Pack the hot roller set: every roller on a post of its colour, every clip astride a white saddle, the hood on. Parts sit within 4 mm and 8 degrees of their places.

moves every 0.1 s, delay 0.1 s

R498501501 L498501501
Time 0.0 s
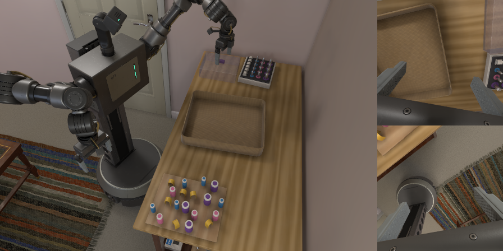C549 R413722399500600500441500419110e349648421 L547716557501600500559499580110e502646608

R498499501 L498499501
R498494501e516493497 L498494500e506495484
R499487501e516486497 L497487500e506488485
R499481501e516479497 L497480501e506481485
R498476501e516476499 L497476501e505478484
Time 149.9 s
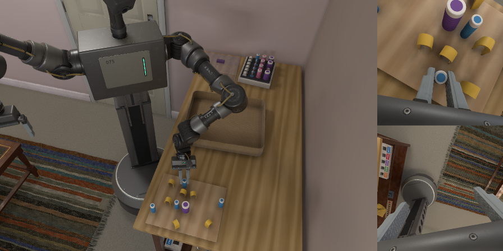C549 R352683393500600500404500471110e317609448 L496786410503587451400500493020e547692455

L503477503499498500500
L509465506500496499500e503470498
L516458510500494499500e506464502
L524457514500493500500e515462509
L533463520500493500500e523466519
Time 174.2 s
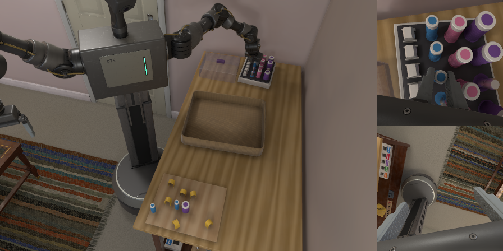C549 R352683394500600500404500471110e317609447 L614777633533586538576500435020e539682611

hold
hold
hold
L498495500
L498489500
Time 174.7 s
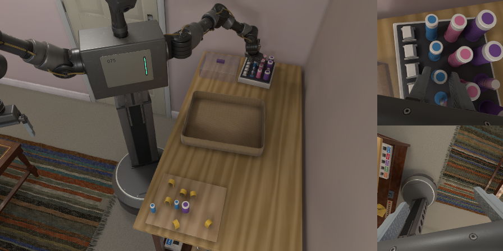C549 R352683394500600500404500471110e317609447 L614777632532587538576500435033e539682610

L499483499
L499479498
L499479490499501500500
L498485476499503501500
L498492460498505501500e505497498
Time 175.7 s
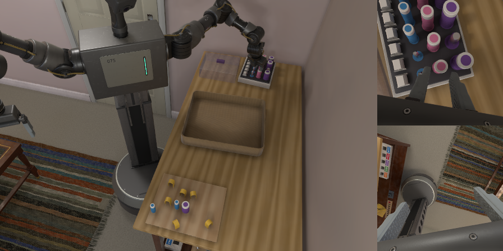C549 R352683394500600500404500471110e317609447 L614768603533589531568500427033e542674608

L496500439498507503500e524502482
Re501500499 L495500440498507503500e526503479
L494500439497507502500e527502478
L492501439498507503500e529505474
L492498440498506503500e530502471
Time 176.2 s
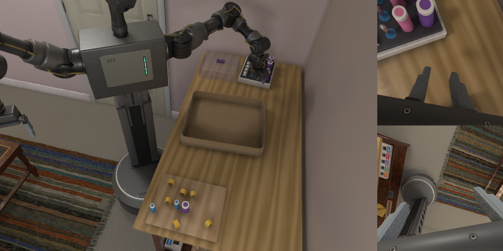C549 R352683394500600500404500471110e317609447 L612768572533591524559500419033e554675600

Re502498500 L492500440498506503500e531495465
L490500441498507502500e531493463
L488500440498507503500e530493459
L487500440498507503500e527498459
L486500440498506503500e526499455
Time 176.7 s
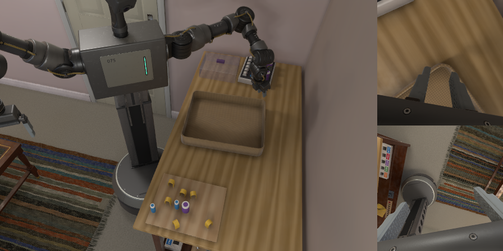C549 R352683394500600500404500471110e317609447 L608768543531593518549500413033e568673583

L484500441499507503500
L482500442499507503500
L481500441498507503500
L479500443498506502500
L477500443499506502500
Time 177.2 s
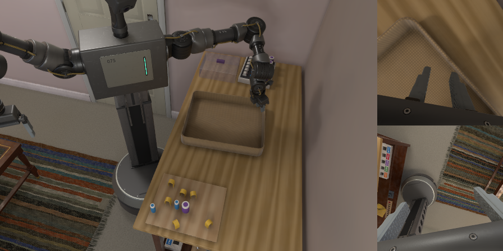C549 R352683394500600500404500471110e317609447 L600768513528595512539500408033e580676561

L476500444499507503500
L474500444499507503500e509508450
Re501498499 L472500445499507503500e506500448
L470499446499507503500e504494445
L470499449499506503500e500490445
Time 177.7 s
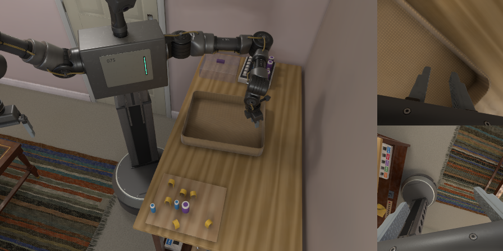C549 R352683393500600500404500471110e317608447 L587768485525597507528500404033e585681536

Re501499500 L467499450499506503500e496485443
Re501500499 L466500452499507503500e492481441
L466500454499507503500e488483441
L464499454499507503500e486489446
L461499454499507503500e482495446
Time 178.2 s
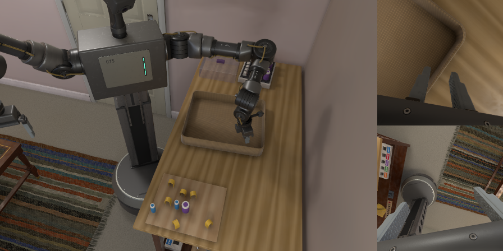C549 R352683393500600500404500471110e317609447 L571768460520598504517500401033e582673507

L459500454500507503500
L458499454499507503500
L457500456499506504500
L457500459500506504500
L456500459500507503500
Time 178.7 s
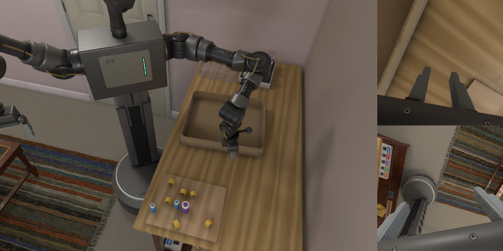C549 R352683393500600500404500471110e317609447 L551768436515599501505500400033e573672482

L456500460500507503500e467500457
L454500460499507503500e466501460
L453499460499507503500e464502462
L453499462500507503500e463501464
L453500463500506503500
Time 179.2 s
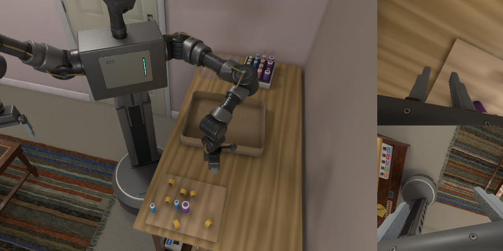C549 R352683393500600500404500471110e317609447 L529768416510599500493500400033e557673462

L454500464500506503500
L453500464500507503500
L452500464500507503500
L451501464500507503500
L452505465500506503500
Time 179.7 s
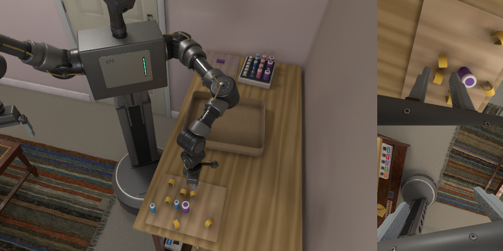C549 R352683393500600500404500471110e317609447 L505768397505600500482501402033e535675446

L457511469500506503500
L465517476500505502500
L477518484499504502500
L488516492499503501500
L496511497
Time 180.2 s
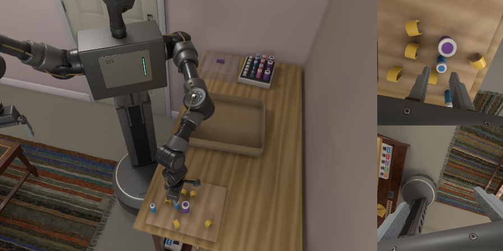C549 R351683393500600500404500471110e317609447 L488775384500600500473500404033e511682437

hold
hold
hold
hold
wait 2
L501500503
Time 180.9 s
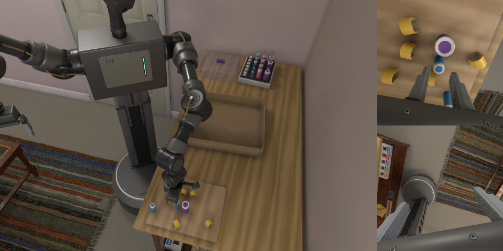C549 R352683393500600500404500471110e317609447 L487777383500600500472500404033e508684436

hold
hold
hold
L500504502
L500510502
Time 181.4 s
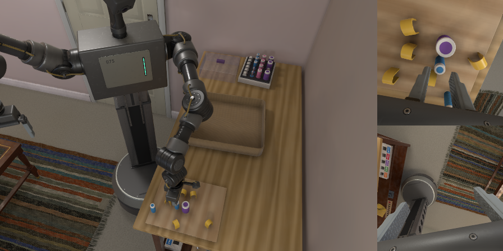C549 R352683393500600500404500471110e317609447 L487777384500600500472500404033e509684436

L500517502
L500521501
L499518501
L499512501
L500506502
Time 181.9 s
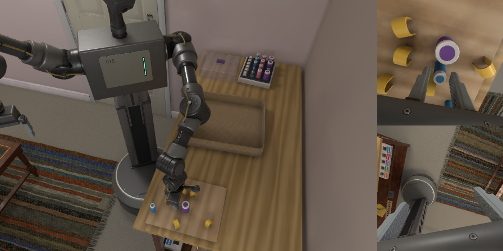C549 R352683393500600500404500471110e317609447 L487785384500600500472500404033e507689437

hold
L500500501
hold
hold
L499499502500500500483
hold
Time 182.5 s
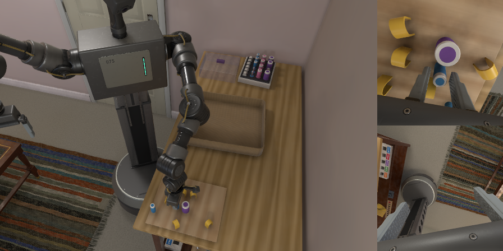C549 R352683393500600500404500471110e317609447 L488787384500600500472500404033e506691437

L500499501
L500500501500500500493
L500496501
L500490502500498500500
L503477504500496500504
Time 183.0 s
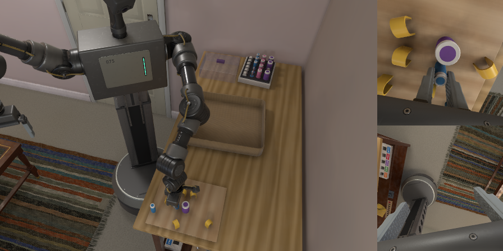C549 R352683393500600500404500471110e317609447 L488786384500600500472500404020e506690437

L506464509500493500500e522472502
L511456515500492500500
L517455523500491500500e540462509
L523460530500490501500e546466516
L529468535501490501500e547471520
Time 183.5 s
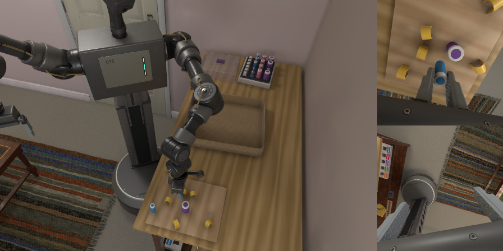C549 R352683393500600500404500471110e317609447 L493767390501600499485499401020e519677439

L533479540501490500500e545474523
L535489543501490500500e547482527
L536496546501490500500e547492530
L537499548501489500500e548497534
L538500549500489500500
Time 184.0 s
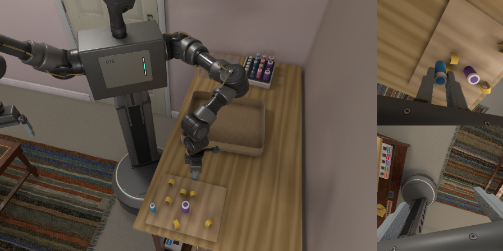C549 R352683393500600500404500471110e317609447 L510759410500600500502500400020e544666452

L537500549500489500500
L537500548501490500500
L536500548501490500500
L535500549501490500500
L535500550500489500500e533501550
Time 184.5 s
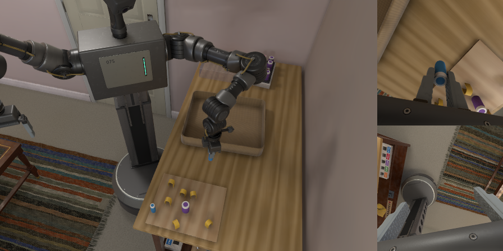C549 R352683393500600500404500471110e317609447 L528760434500600500521500402020e565666472

L534500549500489500500e529502552
L534500550500489500500e527502556
L533500551501490500500
L532499551501490500500
L531500551500490500500
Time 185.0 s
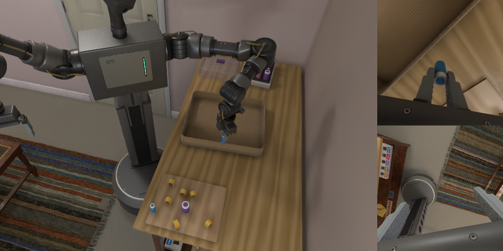C549 R352683393500600500404500471110e317609447 L546759459500600500538500408020e580667500

L530500551500489499500
L530500552500489499500
L529500552501490500500
L524500545501491500500
L515500530500494500500
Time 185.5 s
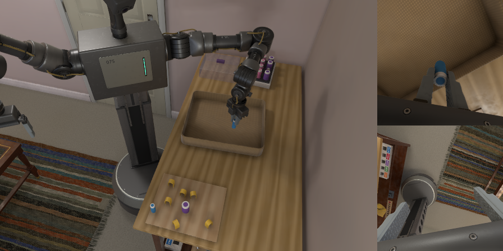C549 R352683393500600500404500471110e317609447 L561760485499600500554500416020e585674534

L508500517500497499500
L505499511500498499500
L504499510500498500500
L503500510500498500500
L503500511501498500500
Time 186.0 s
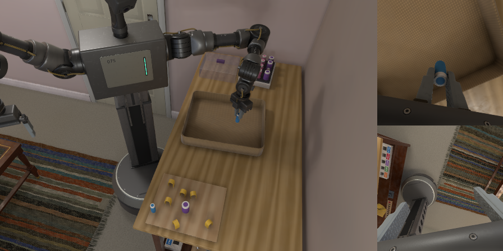C549 R352683393500600500404500471110e317609447 L566760493499600499559500419020e583678548

L504499512501497499500e497501514
L506499513500497500500e497501517
Re500499499 L511499524500495500500e492495528
Re501502499 L518501540500493500500e486489543
L525500556500490499500e479479555
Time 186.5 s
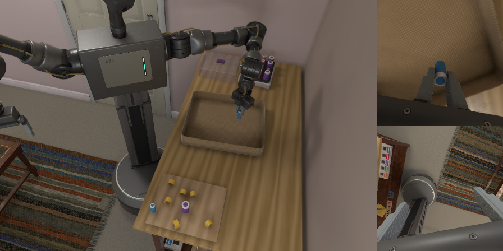C549 R352683393500600500404500471110e317609447 L569760500499600500564501423020e581679556

L528498564500488499500e474471558
Re503497501 L525498561500489499500e474465547
L522499556500489500500e475468537
R497502498 L521499554500490499500
L519499553500490499500
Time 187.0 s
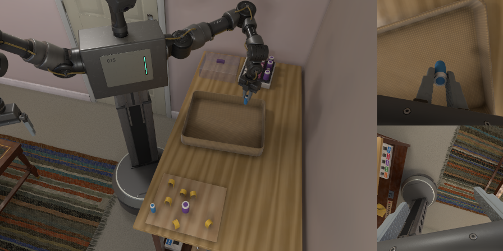C549 R353682394500600500404499471110e317608447 L582760530499600500577500436020e569665580

L518498554500490499500
L518498556500489500500
L518500558500489500500e478495522
L518501559500489500500e480497519
L518501557500490500500e484498515
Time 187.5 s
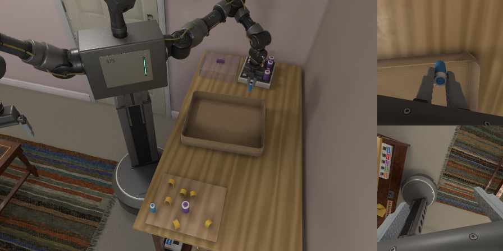C549 R351683393500600500404500471110e317609447 L592760557500600500587500451020e557658594

L517500557501490500500e487499512
L516499557501489499500
L514499556501489499500
L514498557500489499500
L514499556500490500500
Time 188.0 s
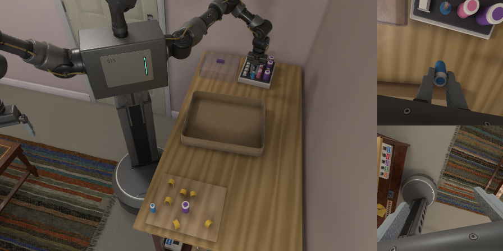C549 R352683394500600500404500471110e317609447 L601760586500600500595500468020e549658601

L515499558501490500500
L516500557501490500500
L514501553501490499500
L511502546500491499500e515520491
L507503534500494500500e515522491
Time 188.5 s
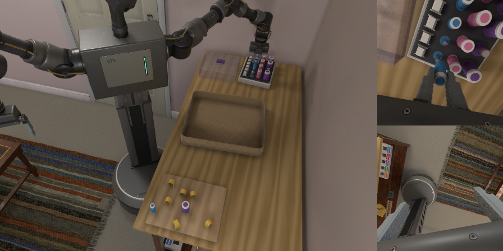C549 R352683394500600500404500471110e317609447 L608760614500600500599500485020e551661600

L504503520501496500500
L501503509
hold
L499500500
hold
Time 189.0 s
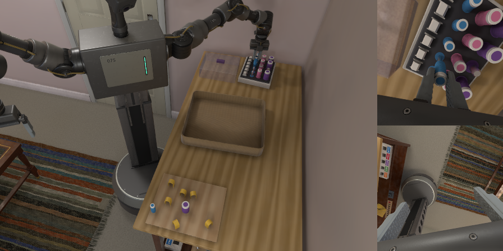C549 R352683394500600500404500471110e317609447 L610761622500600500600500490020e555667598

hold
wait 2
L497500498
hold
L497499498
hold
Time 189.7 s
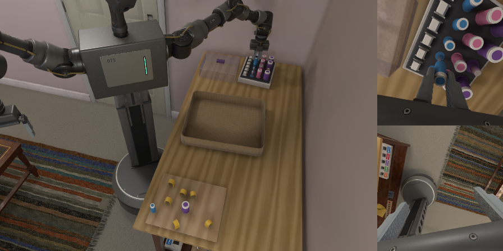C549 R352683394500600500404500471110e317609447 L610762621500600501600500490020e555666598

hold
hold
L498507499
L498514499
L499518499
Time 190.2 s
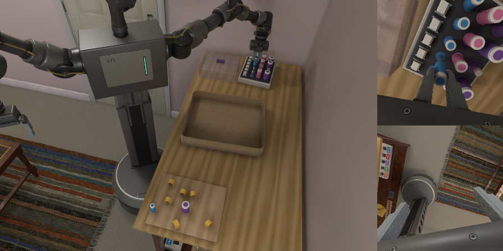C549 R352683394500600500404500471110e317609447 L610763621500600500600500490020e555667598

L499520500
L498524500
L498527500
L498523499
L499515499
